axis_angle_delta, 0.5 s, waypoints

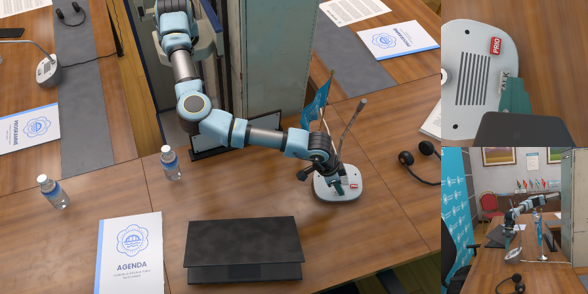R 806 215 819, 17 37 -91, 96 -26 8, 0. Camera 1303 -262 1893, -59 12 -80, 29 95 -7

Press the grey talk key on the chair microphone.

position: -0.3 0.2 -1.0; rotation: -0.10 -0.19 0.98 1.1; gripper: 0.1
